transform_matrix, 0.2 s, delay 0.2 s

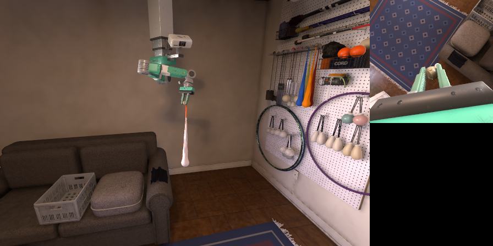R 390 -148 1348, 8 -42 -91, -98 -18 0, 26. Base. Camera 1252 -1101 1552, -65 71 -27, 75 67 -2
matrix: 0.158 -0.984 0.076 0.390 -0.892 -0.175 -0.417 -0.148 0.423 -0.002 -0.906 1.348; gripper: 0.026
base: 0.000 0.000 0.000

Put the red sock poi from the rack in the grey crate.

matrix: 0.158 -0.985 0.075 0.390 -0.892 -0.175 -0.417 -0.148 0.423 -0.001 -0.906 1.349; gripper: 0.000
base: -0.007 -0.009 -0.017
